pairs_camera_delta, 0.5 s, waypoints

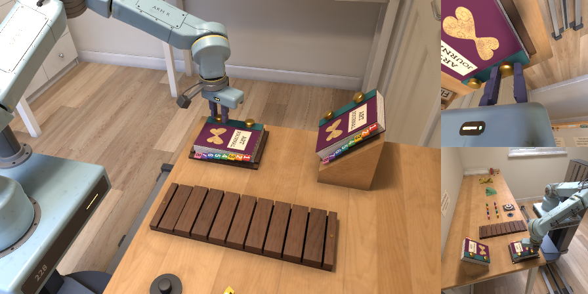R -11 -85 932, 6 74 67, -80 -37 48, 23. Base. Camera 611, -6 -75 -66

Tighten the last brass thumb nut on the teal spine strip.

position x=+4 y=+0 z=+3 rotation rx=+1.4 ry=+17.8 rz=+16.2 grip=-23
